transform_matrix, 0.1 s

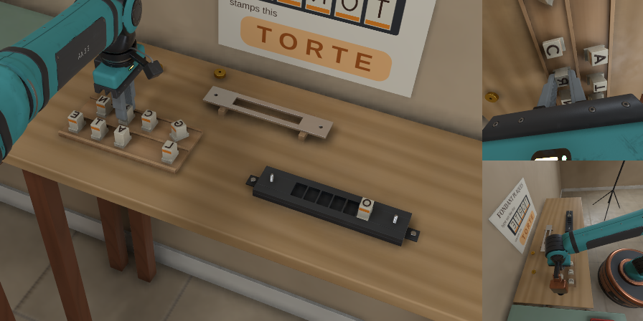R 750 64 37, 0 0 -100, -100 8 0, 21. Camera -122 -441 897, 67 21 -71, 32 -95 2
matrix: -0.077 -0.997 -0.003 0.750 -0.997 0.077 -0.002 0.064 0.002 0.003 -1.000 0.037; gripper: 0.021

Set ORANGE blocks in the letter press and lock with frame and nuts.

matrix: -0.077 -0.997 -0.003 0.750 -0.997 0.077 -0.002 0.063 0.002 0.003 -1.000 0.052; gripper: 0.015
